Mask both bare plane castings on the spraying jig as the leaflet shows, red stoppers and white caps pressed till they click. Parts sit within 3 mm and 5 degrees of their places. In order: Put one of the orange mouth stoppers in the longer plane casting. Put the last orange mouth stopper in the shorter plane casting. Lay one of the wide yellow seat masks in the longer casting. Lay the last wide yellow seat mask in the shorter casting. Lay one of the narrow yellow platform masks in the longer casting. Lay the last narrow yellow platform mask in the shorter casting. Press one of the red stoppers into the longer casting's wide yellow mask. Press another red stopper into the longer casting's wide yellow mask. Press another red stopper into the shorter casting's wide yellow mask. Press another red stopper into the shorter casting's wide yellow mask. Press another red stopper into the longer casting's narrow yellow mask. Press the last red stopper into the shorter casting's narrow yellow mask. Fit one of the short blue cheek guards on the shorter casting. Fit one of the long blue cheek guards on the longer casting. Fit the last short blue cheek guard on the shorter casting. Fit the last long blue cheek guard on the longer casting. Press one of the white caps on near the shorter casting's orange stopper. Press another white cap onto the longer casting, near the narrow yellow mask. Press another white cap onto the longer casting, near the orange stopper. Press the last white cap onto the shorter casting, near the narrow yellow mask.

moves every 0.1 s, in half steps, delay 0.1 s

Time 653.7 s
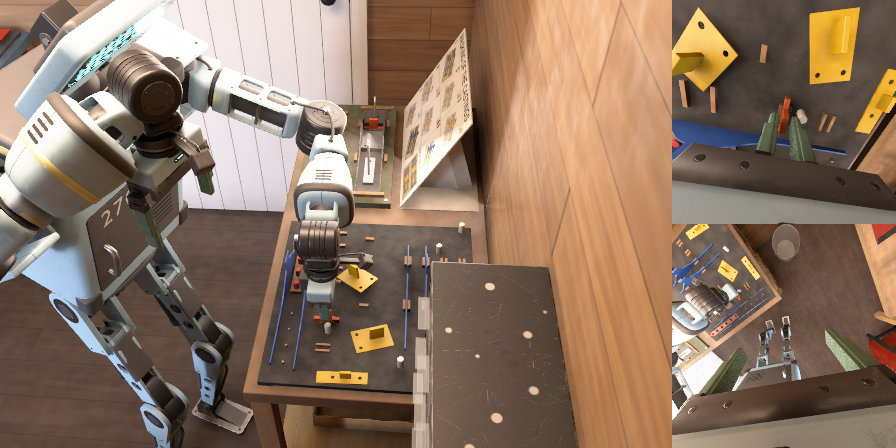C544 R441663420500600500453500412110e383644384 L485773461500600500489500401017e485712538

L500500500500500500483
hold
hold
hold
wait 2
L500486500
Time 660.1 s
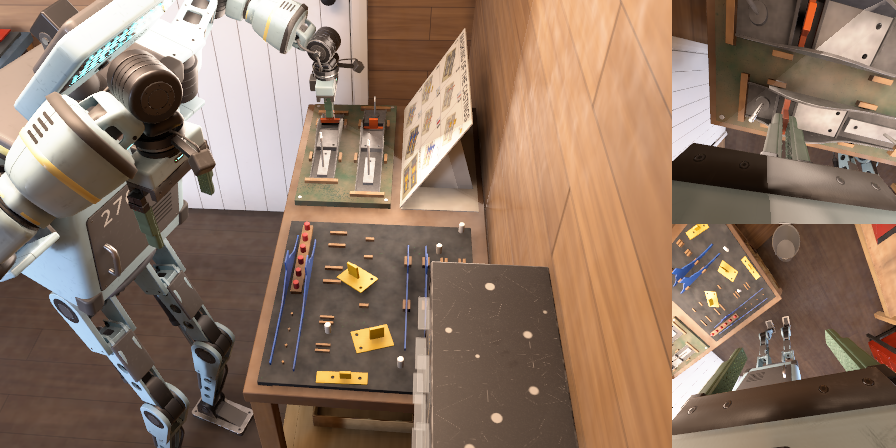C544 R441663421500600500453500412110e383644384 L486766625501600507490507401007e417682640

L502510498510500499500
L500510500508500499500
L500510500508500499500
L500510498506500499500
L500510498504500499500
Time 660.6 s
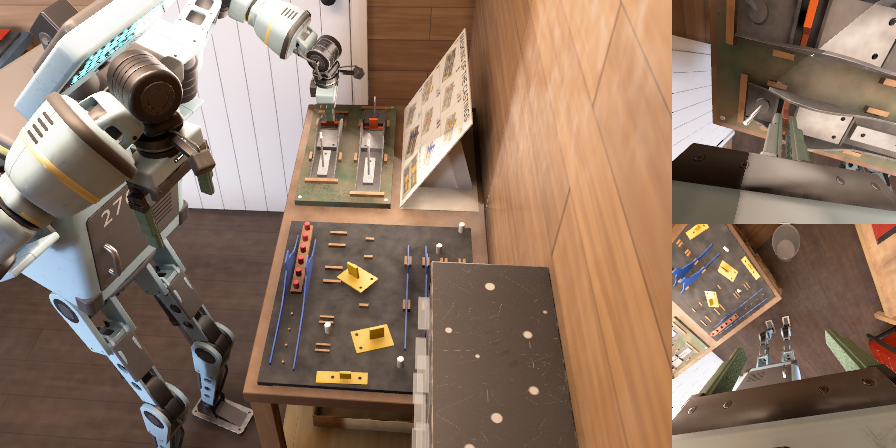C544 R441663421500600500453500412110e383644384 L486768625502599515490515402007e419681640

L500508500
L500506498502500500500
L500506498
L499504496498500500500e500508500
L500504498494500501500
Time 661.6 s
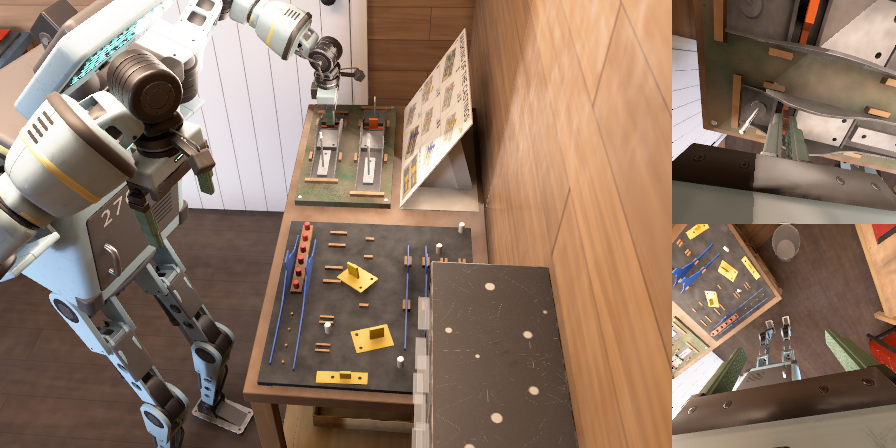C544 R441663421500600500453500412110e383644384 L486771625500600506490506401007e419683640

hold
hold
L500502500500500500510
L500500500
hold
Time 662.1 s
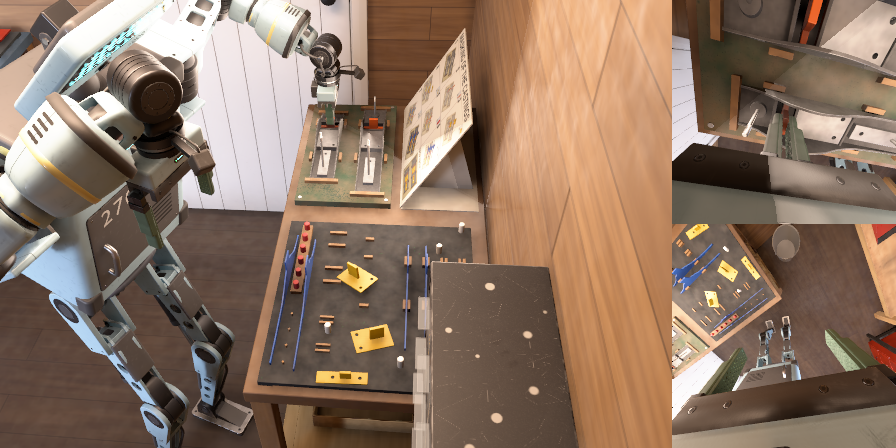C544 R441663420500600500453500412110e383644384 L486772625500600500490500401007e418683640

L502498500
L502488500
L500474500
L499458496
L502446488e484498500
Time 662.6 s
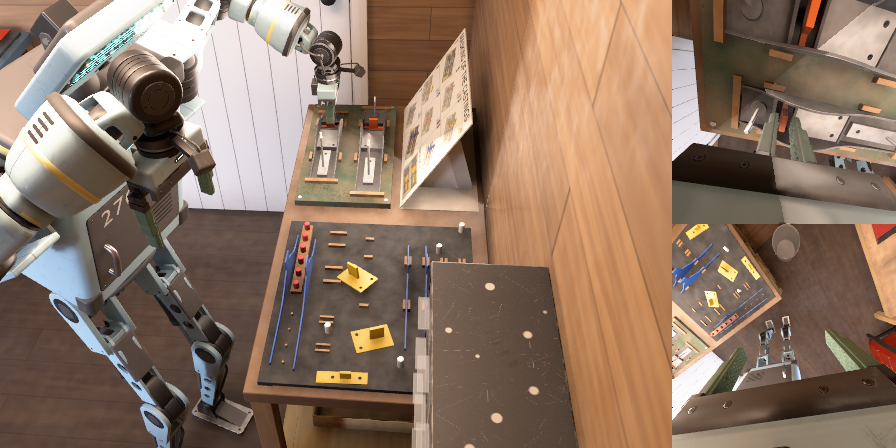C544 R441663421500600500453500412110e383644384 L486769625500600500490500401017e417683640

L503448469500502500500e490502501
L506456446500504500503
L509462424500508500500
L508470408500512500500
L511474397500514498500
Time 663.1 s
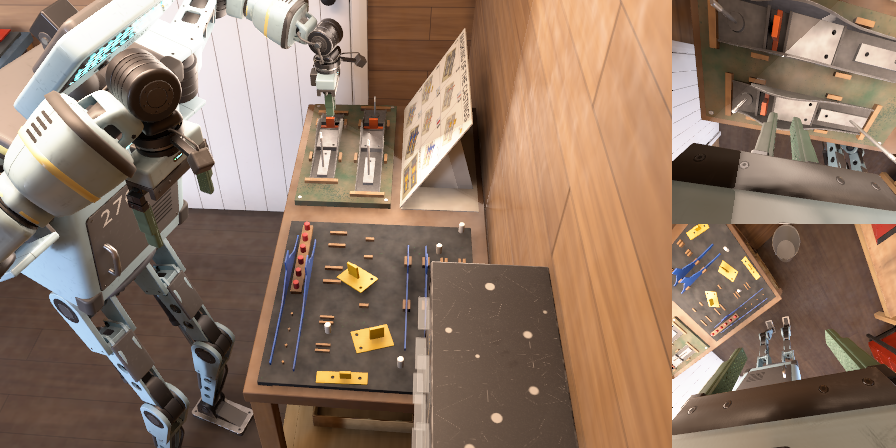C544 R441663421500600500453500412110e383643384 L487756614501600501487501401020e417682640

L510480393497516496500e551514490
L510486393497518496500e559518487
L512488393497520496500
L510490393499520496500
L510492391499518496500
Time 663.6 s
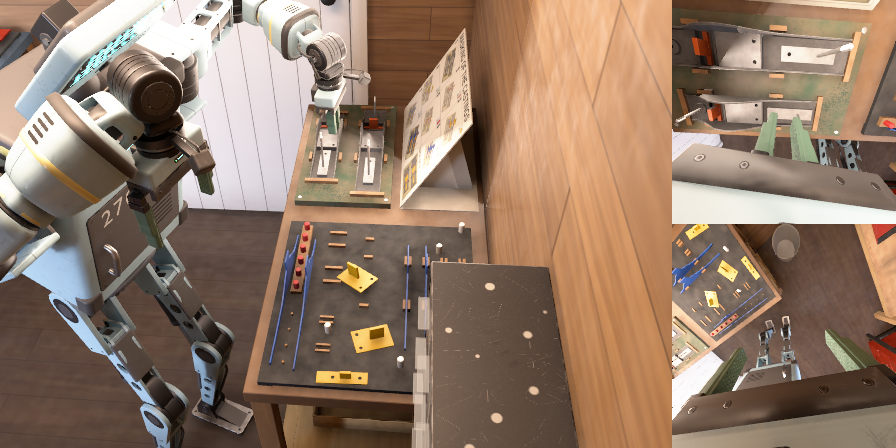C544 R441663421500600500453500412110e383644384 L490751586504600499471500404020e432685638

L510494393497518496500
L512494393497520496500
L512496393498520498500
L510498393498518498500
L510500391497518496500
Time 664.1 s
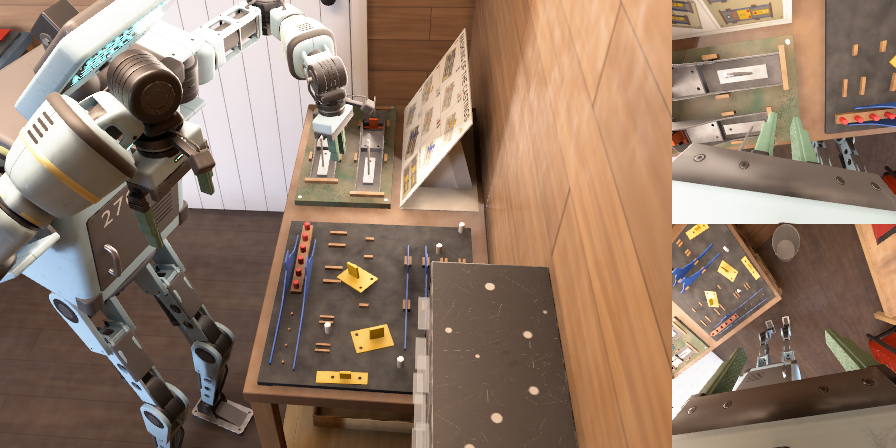C544 R441663421500600500453500412110e383644384 L493749557506600497454500411020e454689627

L512500393497518496500e578512430
L510502393497518496500
L512502391497520496500
L510508391497520496500
L511512395495518497500
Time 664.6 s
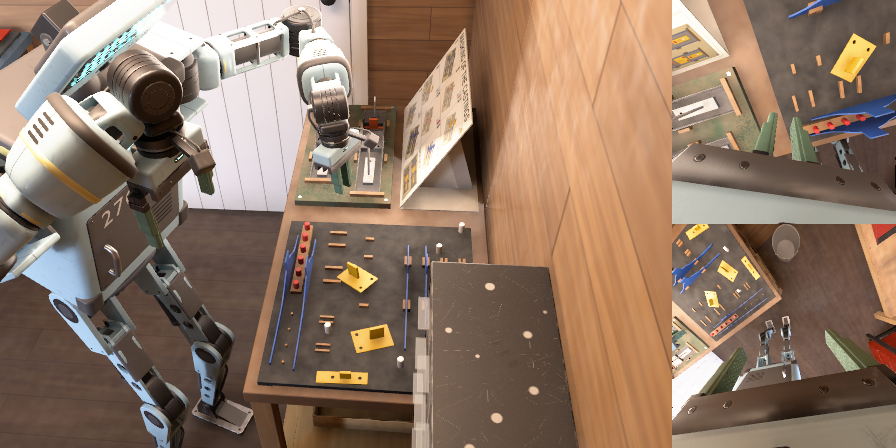C544 R441663421500600500453500412110e383644384 L496750527509599494439500420020e475693606

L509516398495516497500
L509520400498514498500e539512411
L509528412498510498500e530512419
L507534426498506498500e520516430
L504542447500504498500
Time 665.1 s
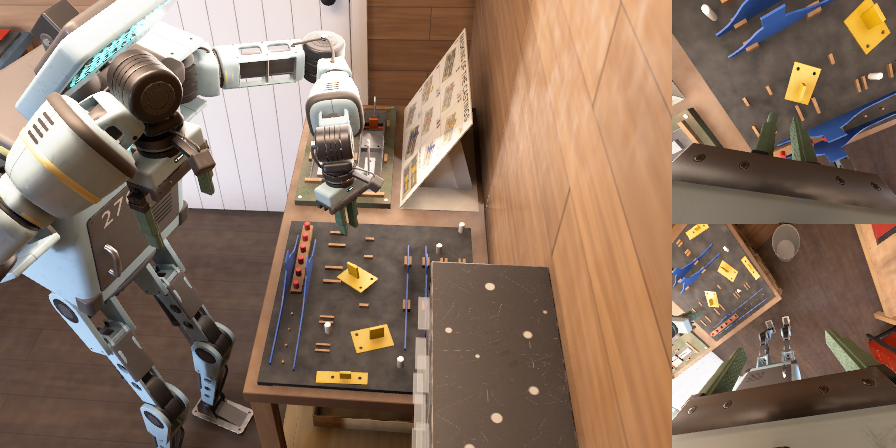C544 R441663420500600500453500412110e383644384 L498755500509599490429500430020e487697582

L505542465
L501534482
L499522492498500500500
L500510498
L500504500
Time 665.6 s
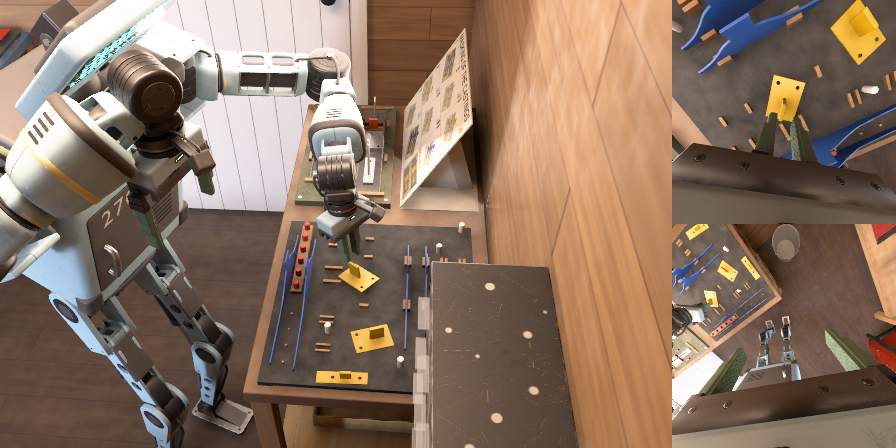C544 R441663420500600500453500412110e383644384 L499764491510599490428500431020e489702573

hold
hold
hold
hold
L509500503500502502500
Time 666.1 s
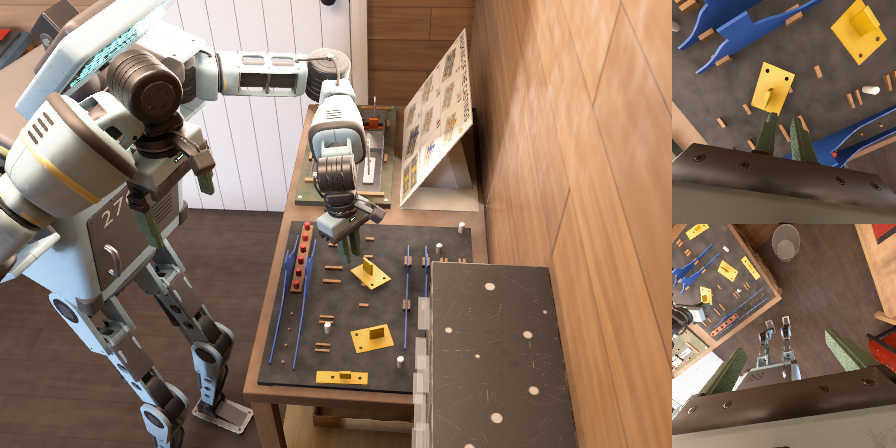C544 R441663420500600500453500412110e383644384 L499765491510599490428500431020e488702574

L517500506499506504500
L523500507499512508500
L527500508500516512500
L527500508500516512500
L525500506500514510500
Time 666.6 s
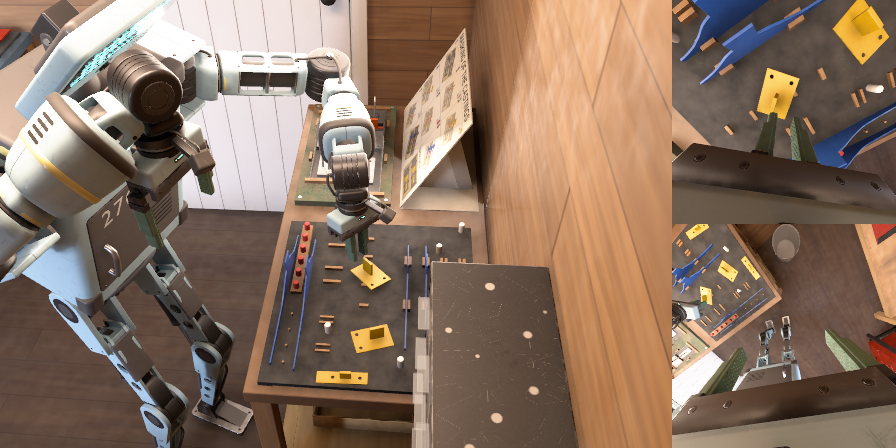C544 R441663421500600500453500412110e383644384 L503765493503599489423495437020e488702574

L519500505499508506500
L513498504501504504500
L507500503
hold
hold
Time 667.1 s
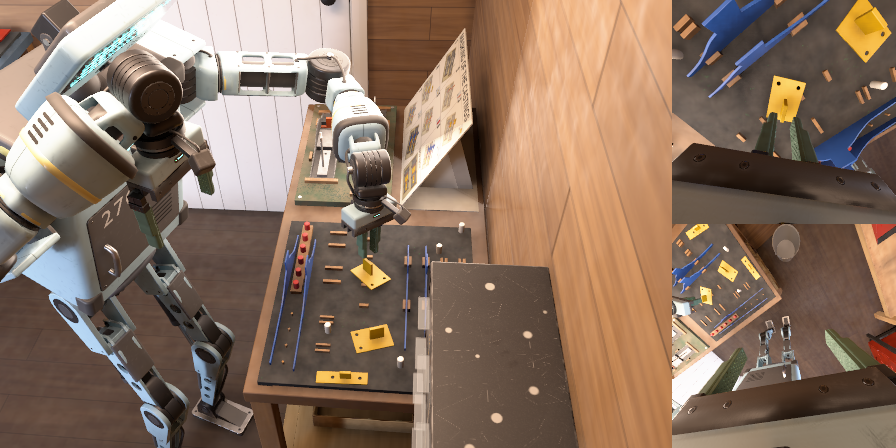C544 R441663421500600500453500412110e383644384 L508764494496599489419491443020e489702574

L500500500
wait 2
L500512498500500498500
L499528496501500496500
L497540496
L499544494
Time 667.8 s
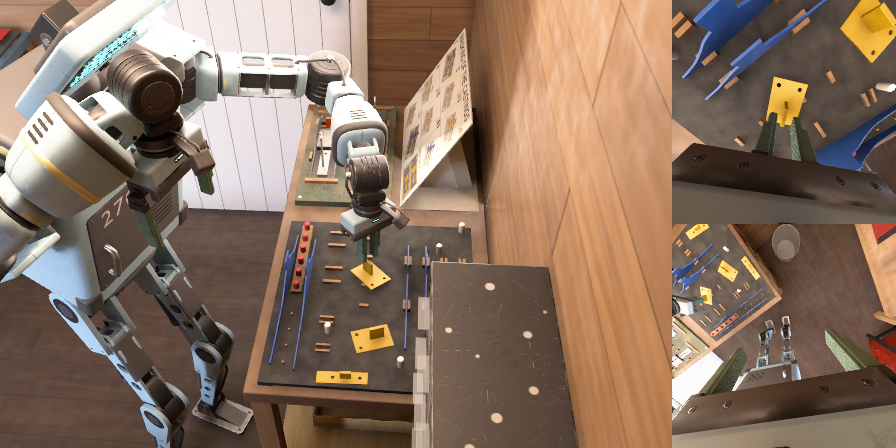C544 R441663421500600500453500412110e383644384 L508769494498599490418492443020e488703573

L499538496
L500524498
L500512498
hold
hold
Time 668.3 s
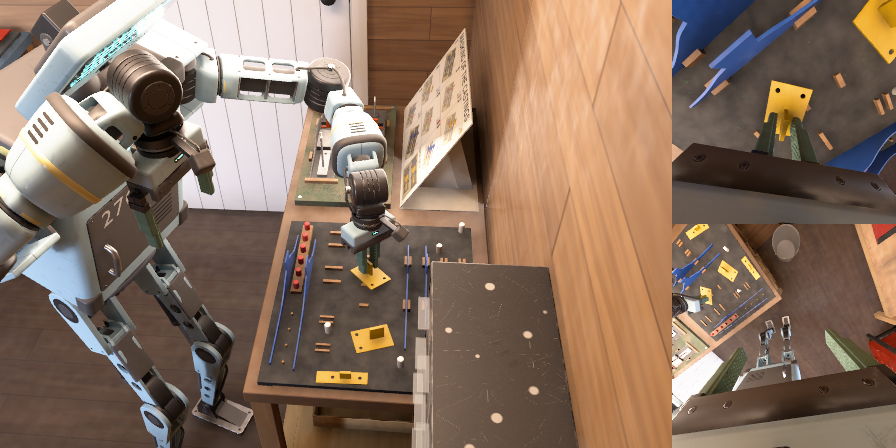C544 R441663421500600500453500412110e383644384 L508776493498599489419492442020e488707571

L500500500500500500480
hold
hold
hold
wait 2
L500486500
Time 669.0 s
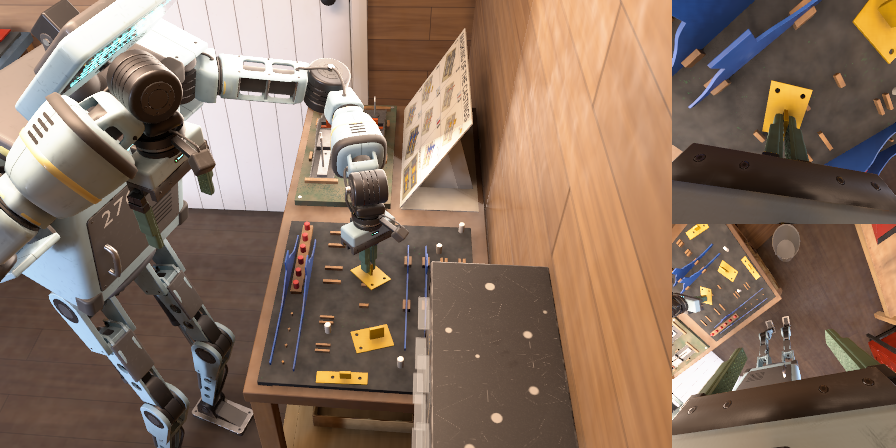C544 R441663420500600500453500412110e383644384 L508776493498599489419492443005e488707571

L500470502
L501446510
L501432518500502500500
L503424532500506500500
L501430546502508500500e494460543
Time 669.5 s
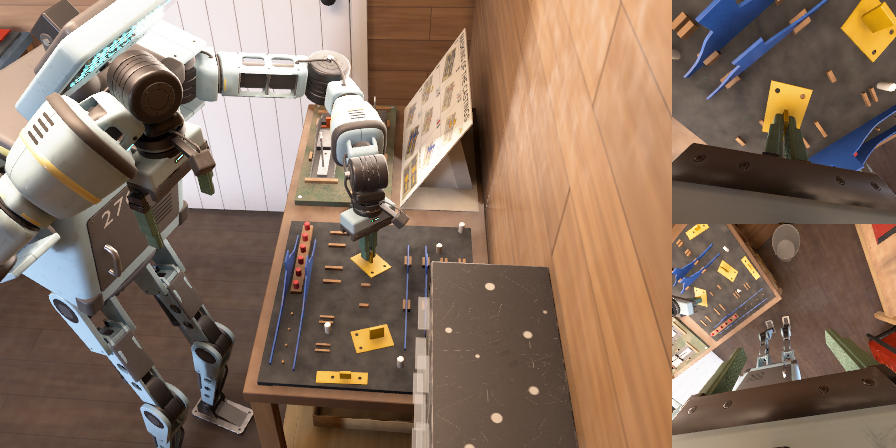C544 R441663420500600500453500412110e383644384 L508765495499599489418493443005e488703574

L503436562502512500500
L503442574502516500500
L505452586502518500500
L506458594502518500500
L505464602502518500500
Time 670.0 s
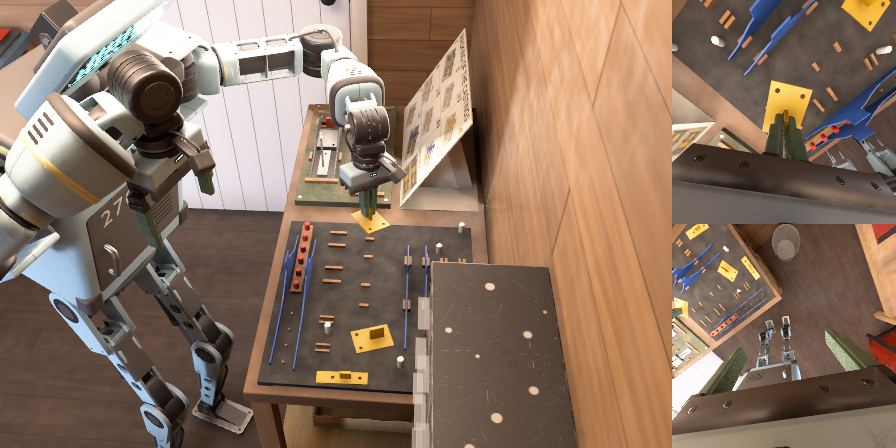C544 R441663420500600500453500412110e383644384 L509749512498600491412494453005e484694590

L504470609502520500500
L504476611502520500500
L506480610502520498500
L506486610502520498500
L507490612502520500500
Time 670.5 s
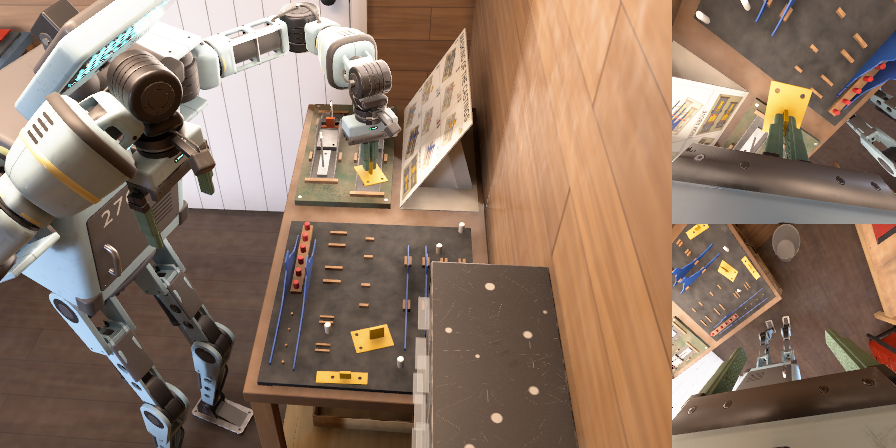C544 R441663421500600500453500412110e383644384 L510741541498600492405496470005e472690611

L507494614502520500500
L507496612502520498500
L505500613502520498500
L505504613502520498500
L507510612502520498500
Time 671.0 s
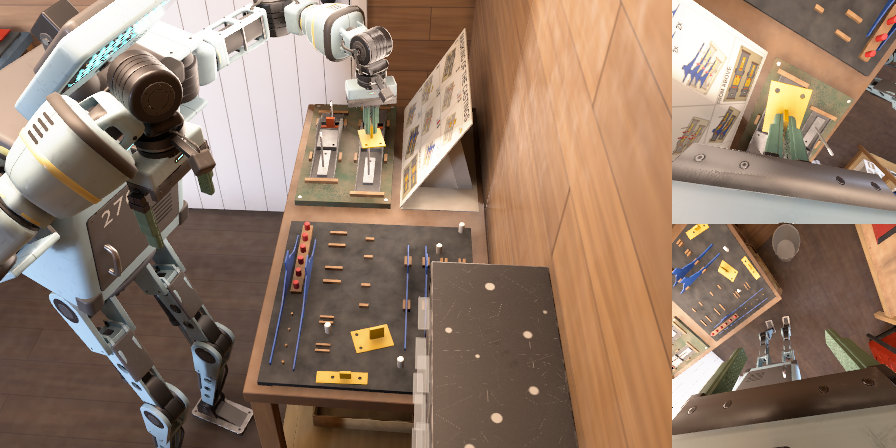C544 R441663421500600500453500412110e383644384 L512739572498600494401497489005e456688626

L506516610502520498500
L505526602500518498500e461500524
L506538594500516498500
L506548578502512498500
L503558562502508500500
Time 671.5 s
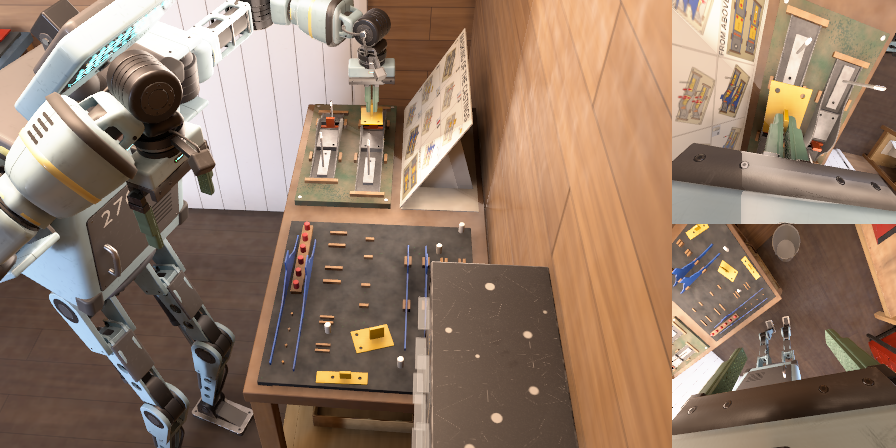C544 R441663421500600500453500412110e383644384 L514745600499600493400499506005e444687633

L502560540
L499556522500502500500
L499542508
L500524502
L500512500
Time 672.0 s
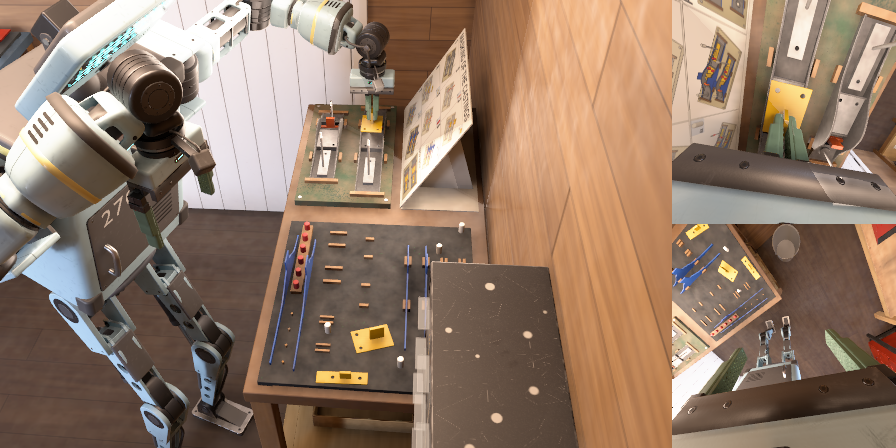C544 R441663421500600500453500412110e383644384 L514759610498600494401499510005e443687633

hold
hold
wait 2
L500502500
L500504500
L500508500
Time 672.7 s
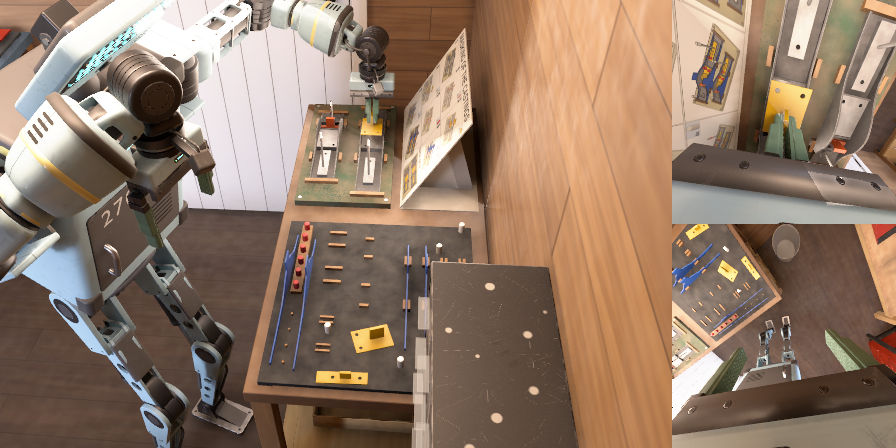C544 R441663420500600500453500412110e383644384 L514761610498600494401499510005e443687633

L502510500500500498500
L502512500
L500510500
L498510500
L500510500
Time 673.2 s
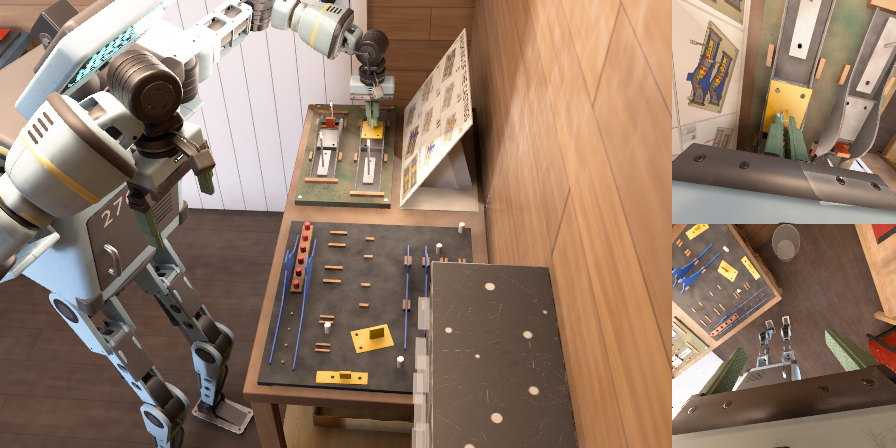C544 R441663421500600500453500412110e383644384 L515764610499600494401500510005e444687633

L500512500
L500512500
L500510500
L500508500
L500510500
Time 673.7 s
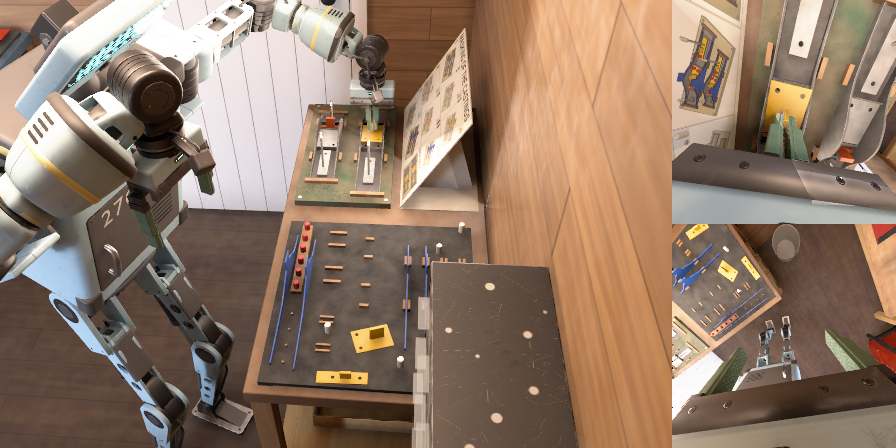C544 R441663421500600500453500412110e383644384 L514767610499600494401500510005e444688633

L500510500
L500510500
L500510500
L500510500
L500510500
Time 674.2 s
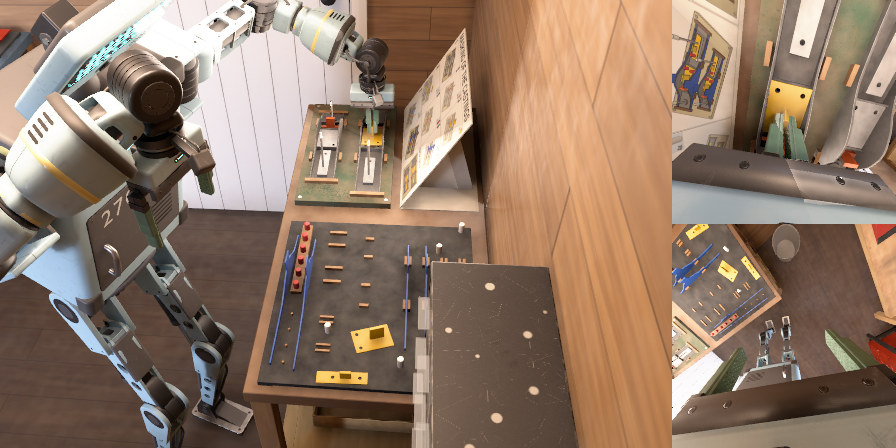C544 R441663420500600500453500412110e383644384 L515770610499600494401500510005e445688632

L500508502
L501504504
L500502502504500499500
L500502500508500499500
L500502498510500499500
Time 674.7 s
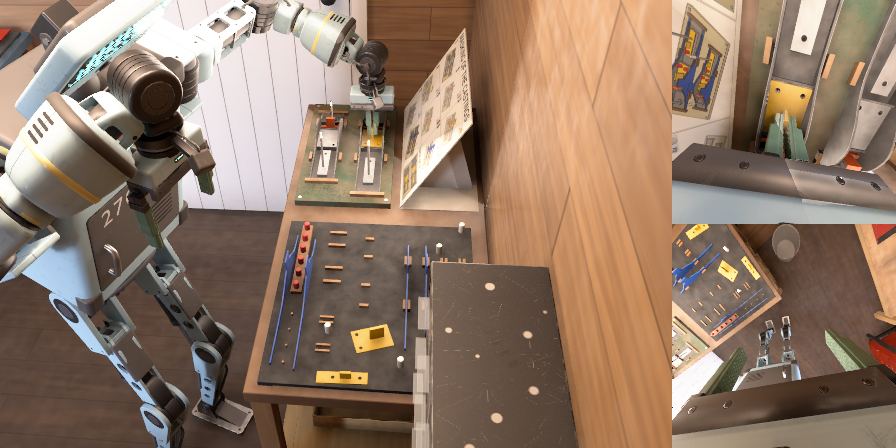C544 R441663421500600500453500412110e383644384 L514771611499600496401500510005e446688632

L500504498508500499500
hold
hold
hold
L500502500502500500510
L500500500
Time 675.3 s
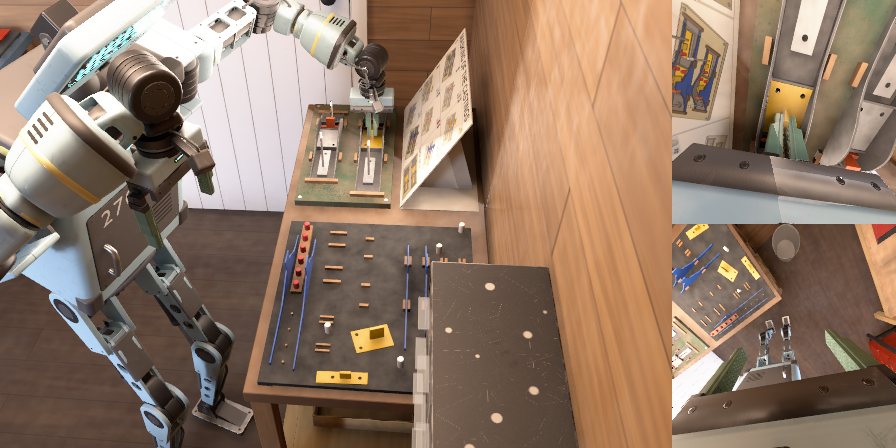C544 R441663420500600500453500412110e383644384 L514772610500600500401500510005e446688632

hold
L500498502
L500486502
L500470500498500500500
L501448496
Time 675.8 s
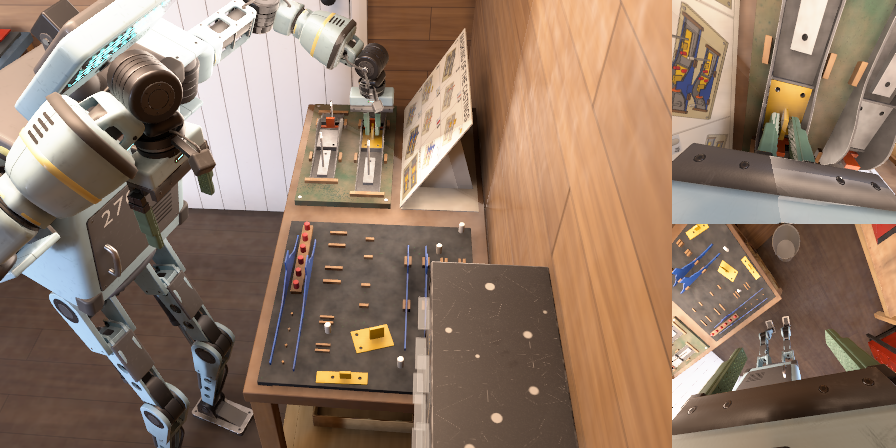C544 R441663421500600500453500412110e383644384 L514771611500600501401500510015e446688632

L501432492
L499426480500502500500
L499430466500506500500
L498440448500510502500
L500450429500514502504
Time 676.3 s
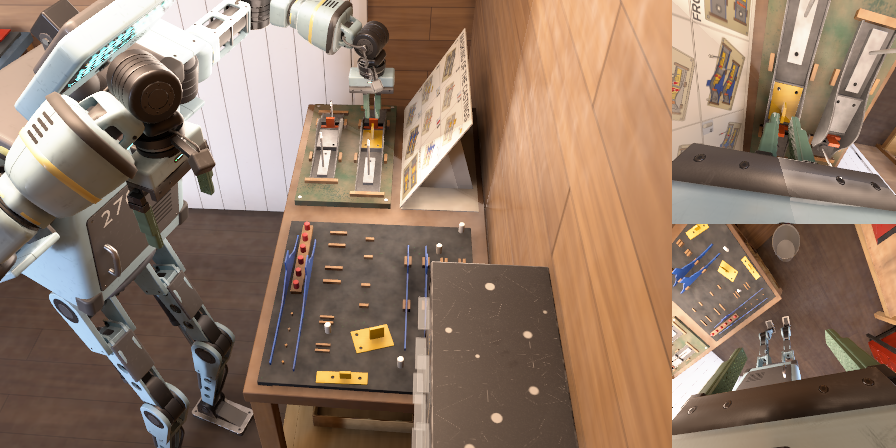C544 R441663421500600500453500412110e383644384 L514753606500600500401500512015e443686633

L499460411500518500500
L499468401500522500500
L498478393500526500500
L498486389500528500500
L498494389500528502500
